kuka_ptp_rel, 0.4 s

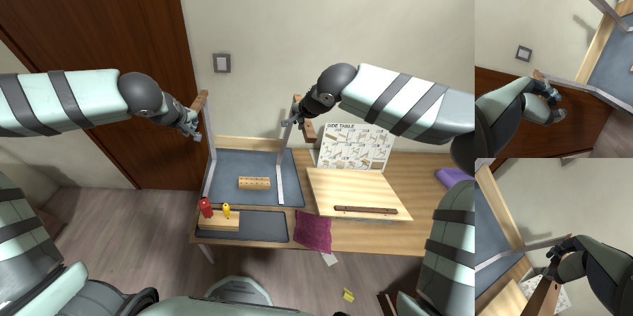R joints 129 24 64 85 65 7 -46, 627 -166 479, 17 -25 -95, 97 19 13, 18, tips 12 24 104, 20 55 106, 5 54 105, -8 34 55. L joints 147 35 51 111 61 5 -35, 544 212 482, 17 25 -95, -97 19 -12, 18, tips 13 -24 104, 20 -54 105, 5 -55 105, -8 -34 55. Torso joints 830. Base. Head 6 48. Camera 134 8 822, 67 6 -74, 10 -100 0

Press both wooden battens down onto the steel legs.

R: PTP_REL {A1 -0.04, A2 -0.49, A3 0.08, A4 -0.16, A5 0.11, A6 -0.02, A7 0.36}
R: GRIP(18.9)
L: PTP_REL {A1 -0.29, A2 -1.57, A3 0.51, A4 -0.14, A5 0.17, A6 -0.14, A7 1.50}
